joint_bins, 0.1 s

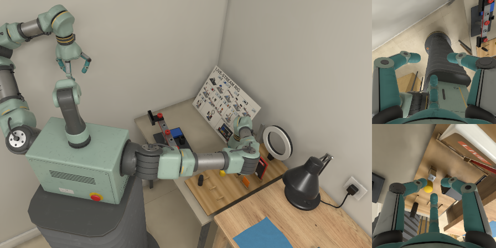R joints 60 71 -78 78 -121 85 -57, 441 -551 120, 0 0 -100, -77 -64 0, 34, tips 0 -25 147, 22 12 147, -22 13 146. L joints 124 38 -79 107 -108 142 -23, 364 169 571, -1 0 -100, 69 -72 -1, 59, tips 0 38 139, 32 -19 139, -32 -19 139. Torso joints 492. Base. Camera -520 -392 1340, 68 7 -73, 17 -98 6

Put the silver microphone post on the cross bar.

125 126 128 126 129 124 126 61 128 128 128 128 128 128 128 128 128 128 128 128 128 128 128 128 106 128 128 128 128 128 128 128 128 128 128 128 128 128
